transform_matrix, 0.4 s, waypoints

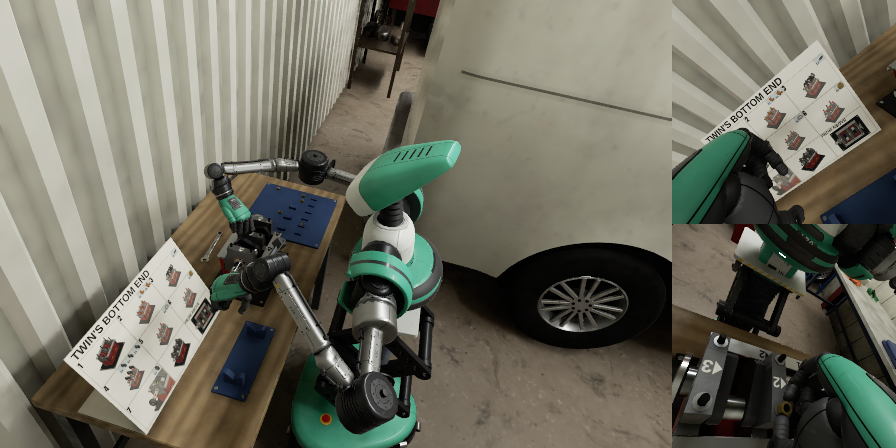R 514 -33 177, 0 0 -100, -92 39 0, 8, tips 17 31 106, 18 63 107, 6 43 74, -10 40 66, -22 39 59. L 381 340 282, 0 1 -100, -100 1 0, 22, tips 15 -21 124, 15 -73 125, 6 -43 74, -10 -40 66, -21 -39 60. Base. Camera 96 935 1112, 9 -77 -63, -96 -23 14
right matrix: -0.389 -0.921 -0.001 0.514 -0.921 0.389 -0.002 -0.033 0.002 0.001 -1.000 0.177; gripper: 0.008; thumb: 0.017 0.031 0.106; index: 0.018 0.063 0.107; middle: 0.006 0.043 0.074; ring: -0.010 0.040 0.066; little: -0.022 0.039 0.059
left matrix: -0.012 -1.000 -0.005 0.381 -1.000 0.012 0.007 0.340 -0.007 0.005 -1.000 0.282; gripper: 0.022; thumb: 0.015 -0.021 0.124; index: 0.015 -0.073 0.125; middle: 0.006 -0.043 0.074; ring: -0.010 -0.040 0.066; little: -0.021 -0.039 0.060
base: 0.000 0.000 0.000

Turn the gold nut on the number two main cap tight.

right matrix: -0.582 -0.813 0.004 0.514 -0.813 0.582 -0.012 -0.033 0.007 -0.010 -1.000 0.177; gripper: 0.003; index: 0.018 0.056 0.108; little: -0.021 0.039 0.059
left matrix: -0.012 -1.000 -0.005 0.380 -1.000 0.012 0.007 0.340 -0.007 0.005 -1.000 0.282; middle: 0.006 -0.044 0.073
